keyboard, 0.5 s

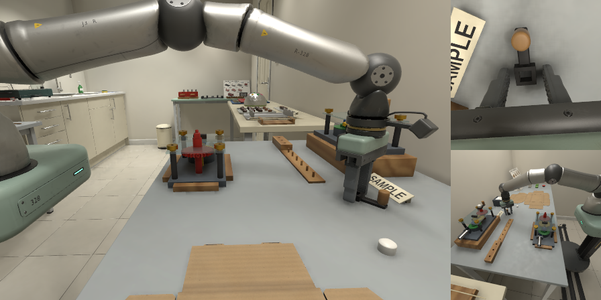R 261 215 432, 0 100 0, -79 0 -61, 42. Base. Camera 1029, 0 28 96, 100 1 0

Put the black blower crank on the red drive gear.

> x42
